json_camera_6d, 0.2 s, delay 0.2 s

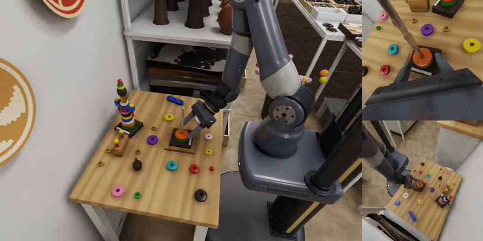R 23 38 864, -68 67 30, -33 -65 68, 66. Base. Camera 677, 2 -73 -68
{"arm": {"position": [0.023, 0.038, 0.864], "rotation": [-0.650, -0.368, -0.665, -0.332, -0.650, 0.684], "gripper": 0.066}, "base": [0.000, 0.000, 0.000]}

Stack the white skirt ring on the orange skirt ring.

{"arm": {"position": [0.073, -0.003, 0.899], "rotation": [-0.651, -0.368, -0.664, -0.332, -0.649, 0.684], "gripper": 0.075}, "base": [0.000, 0.000, 0.000]}
